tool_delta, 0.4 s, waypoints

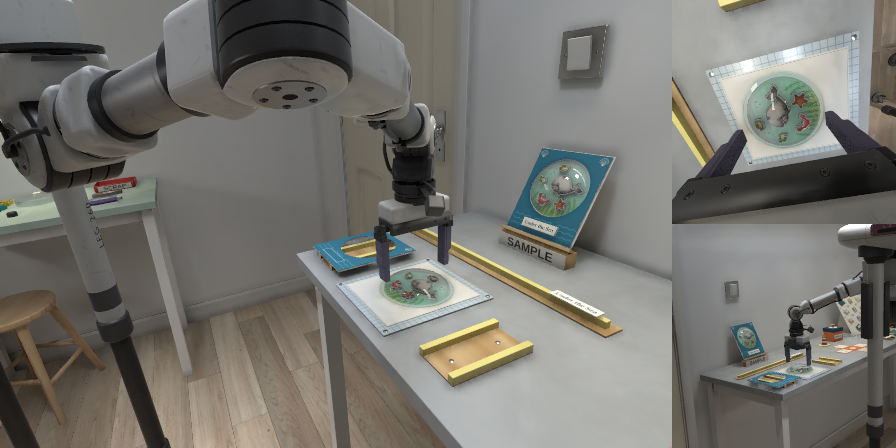R 114 308 612, 0 100 0, -92 0 -40, 110. Base. Camera 357, -3 34 94, 100 8 0

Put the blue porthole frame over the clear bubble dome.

R439478492500500500460 B500500500
